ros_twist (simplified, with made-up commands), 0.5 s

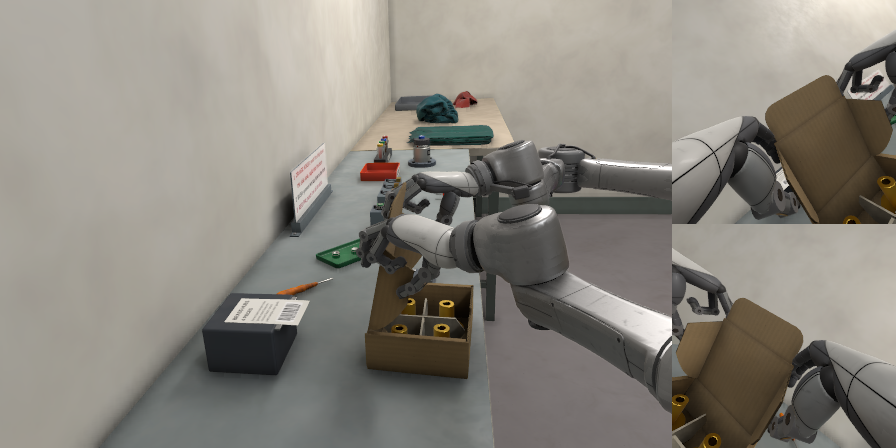R 711 -40 167, 54 27 -80, 76 25 60, 52, tips 13 17 134, 23 85 135, 7 85 135, -11 43 71. L 714 147 169, 53 -29 -80, -76 27 -60, 51, tips 13 -18 134, 23 -85 136, 7 -85 135, -11 -43 71. Base. Camera 577 870 509, 27 -91 -33, -96 -26 -7

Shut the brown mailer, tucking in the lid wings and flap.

right_twist: {linear: {x: -0.052, y: 0.034, z: -0.041}, angular: {x: -0.22, y: 0.19, z: 0.38}}
right_gripper: {position: 0.050}
right_thumb: {thumb_x: 0.000, thumb_y: 0.000, thumb_z: 0.000}
right_index: {index_x: 0.003, index_y: 0.002, index_z: 0.000}
right_middle: {middle_x: 0.000, middle_y: 0.000, middle_z: 0.000}
right_ring: {ring_x: 0.000, ring_y: 0.000, ring_z: 0.000}
left_twist: {linear: {x: -0.052, y: -0.033, z: -0.042}, angular: {x: 0.22, y: 0.20, z: -0.37}}
left_gripper: {position: 0.051}
left_thumb: {thumb_x: -0.001, thumb_y: 0.002, thumb_z: -0.002}
left_index: {index_x: 0.005, index_y: -0.001, index_z: -0.002}
left_middle: {middle_x: 0.000, middle_y: 0.000, middle_z: 0.000}
left_ring: {ring_x: 0.000, ring_y: 0.000, ring_z: 0.000}
cmd_vel: {linear: {x: 0.000, y: 0.000}, angular: {z: 0.000}}
